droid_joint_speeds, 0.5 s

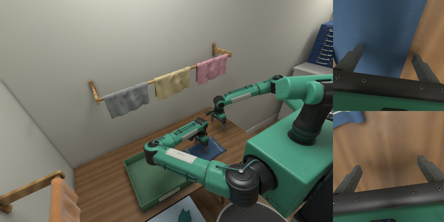R joints 90 34 -103 98 87 -76 -24, 591 -139 847, 1 0 -100, 100 -2 1, 110. L joints 81 29 -98 106 78 -80 -13, 523 75 811, 1 0 -100, 100 -2 1, 99. Torso joints 592. Base. Camera -103 559 1730, 74 -32 -60, -48 -87 -13

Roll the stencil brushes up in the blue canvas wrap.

[0.00, 0.00, 0.00, 0.00, 0.00, 0.00, 0.00, 0.00, -0.04, 0.00, -0.02, -0.02, -0.05, 0.04, 0.00, 0.16, 0.000, 0.000, 0.000, 0.000]
